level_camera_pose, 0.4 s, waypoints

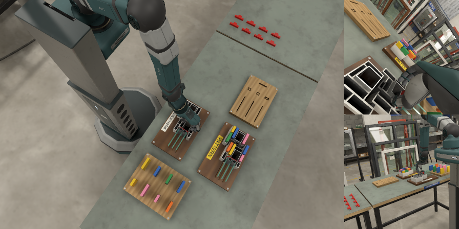R 96 1021 315, -9 99 -7, 83 4 -55, 41, tips 15 19 124, 21 75 126, 4 75 125. Base. Camera 1960, 2 94 33, 100 -2 0
R524755329491599493583504445041t500500500i500500500m500500500 B500500500

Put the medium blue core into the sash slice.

R527744334491599493583504445041i500501500
